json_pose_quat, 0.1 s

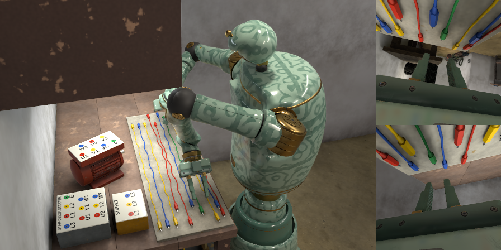R 388 -442 82, 9 -76 -65, 99 12 0, 23. L 307 159 82, -9 76 -64, -99 -12 0, 36. Base. Camera 474 1096 1020, -11 -82 -56, -99 13 0
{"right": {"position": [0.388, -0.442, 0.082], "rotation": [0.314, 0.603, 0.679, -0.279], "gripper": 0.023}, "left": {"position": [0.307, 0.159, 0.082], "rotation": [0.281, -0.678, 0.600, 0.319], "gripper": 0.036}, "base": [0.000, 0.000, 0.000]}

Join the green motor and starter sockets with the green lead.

{"right": {"position": [0.387, -0.442, 0.061], "rotation": [0.315, 0.600, 0.681, -0.278], "gripper": 0.016}, "left": {"position": [0.303, 0.159, 0.060], "rotation": [0.281, -0.680, 0.597, 0.319], "gripper": 0.022}}
